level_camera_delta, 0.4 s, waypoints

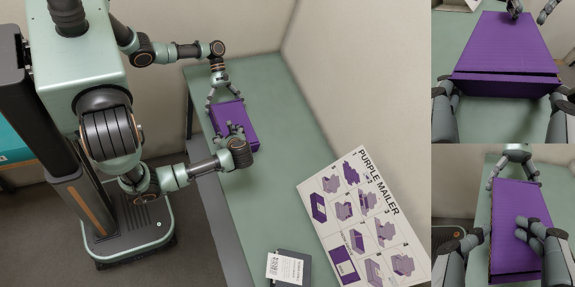R 145 1047 658, -9 66 75, 93 -20 29, 39, tips 0 -29 146, 12 28 147, -12 27 146. L 147 1099 816, 25 57 -78, -95 0 -30, 126, tips 0 79 143, 12 -75 145, -12 -72 147. Base. Camera 1136, 8 86 50, 100 -10 0

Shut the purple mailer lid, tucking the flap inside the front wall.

R498507499499500505497t500500500i500501500m500494499 L500500500500500500494t500482506i500512505m500513504 B500500500
